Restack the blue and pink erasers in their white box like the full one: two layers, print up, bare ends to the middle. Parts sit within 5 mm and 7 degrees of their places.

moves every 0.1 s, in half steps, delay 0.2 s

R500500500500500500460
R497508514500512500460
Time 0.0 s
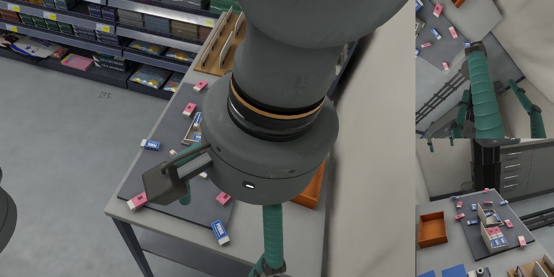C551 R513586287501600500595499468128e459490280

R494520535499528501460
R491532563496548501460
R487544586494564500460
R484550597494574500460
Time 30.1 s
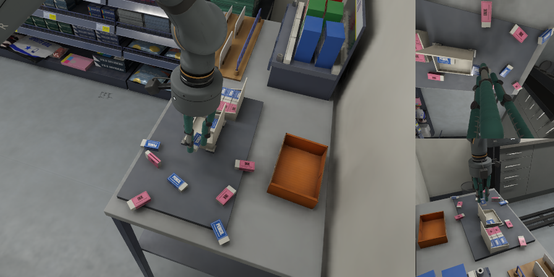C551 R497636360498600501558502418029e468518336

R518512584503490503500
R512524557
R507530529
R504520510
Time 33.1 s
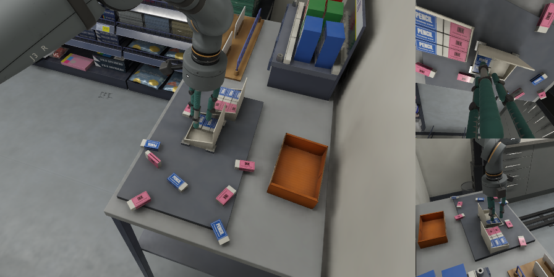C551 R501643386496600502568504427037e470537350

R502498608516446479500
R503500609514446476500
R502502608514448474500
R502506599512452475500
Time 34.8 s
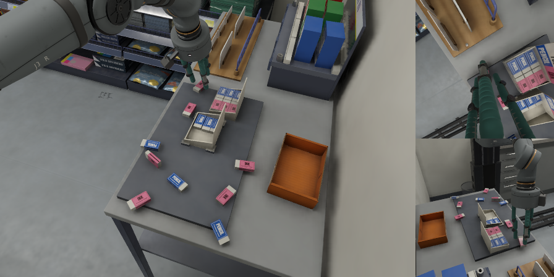C551 R502645427518595525598485487044e459555362

R500506500
hold
R500500500500500500483
hold
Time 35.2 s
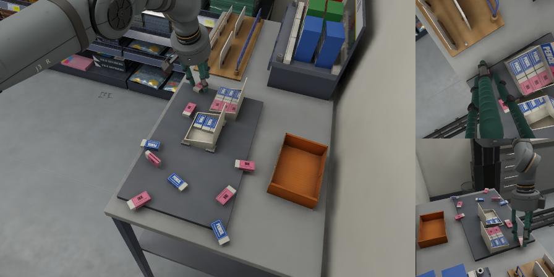C551 R502648427518595525598485487044e459557362

hold
hold
hold
hold
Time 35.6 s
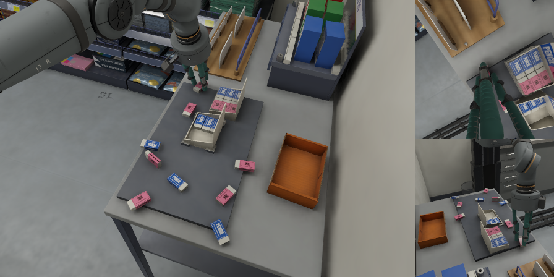C551 R502648427518595525598485487030e459557362

hold
R500500500500500500497
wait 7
R500474494501506501500
R499452482501516504500
R499454449498542510500
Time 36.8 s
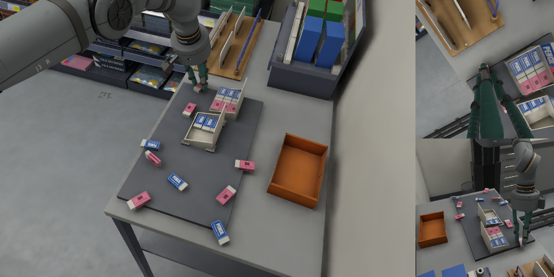C551 R502648427518595524598485487029e459557362

R499474416497570517500
R501488404497584517500
R499496400495590515500
R498500398494590514500
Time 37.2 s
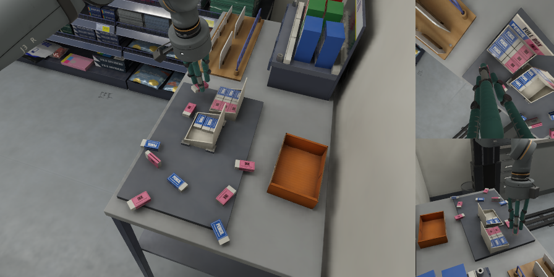C551 R501639414518597518587493451029e459541360

R498502398493590510500
R499502402494592505500e492480483
R499502411494592503500e488490484
R498502431492590500500e493506496
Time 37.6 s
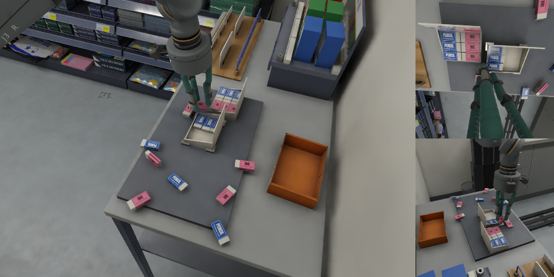C551 R501639393516599504537497407029e459532355

R500500453490590495500
R504500472490592493500
R504502480492590488500
R502502485492588486500
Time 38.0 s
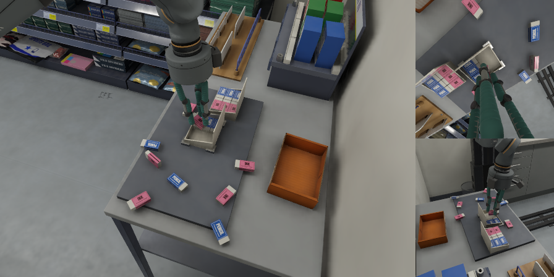C551 R501639379515598489470494405029e457531353

R502500485492588483500
R505500485492586480500
R503502486494578479500
R502506490494560481500
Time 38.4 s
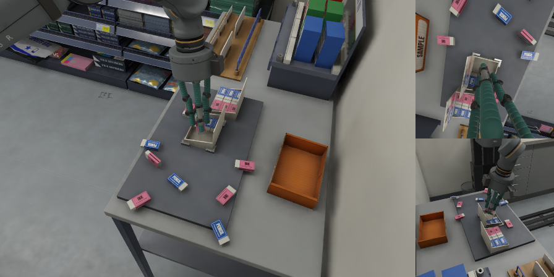C551 R501639376513596474416496445029e457539356

R499510493495542486500
R500508494497522491500
hold
hold
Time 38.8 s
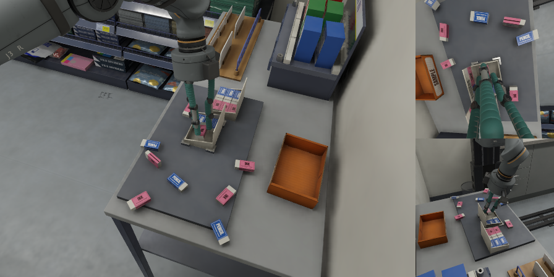C551 R501641373512593466402506483029e458547359

hold
hold
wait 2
R501504501
R501508501
